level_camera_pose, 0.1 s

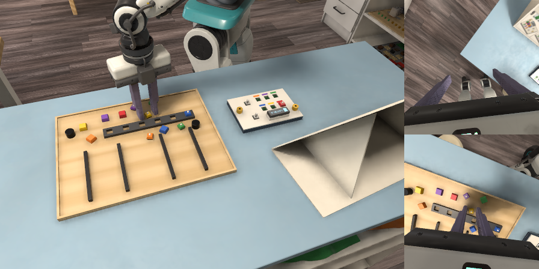R -125 527 526, 0 100 0, 86 0 51, 27. L 519 319 902, 0 100 0, -41 0 -91, 128. Base. Camera 552, 2 76 65, 100 -3 0
R469632382500600500586500551027 L630580476500600500459500409128 B500500500

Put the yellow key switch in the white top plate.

R469632382500600500586500551023
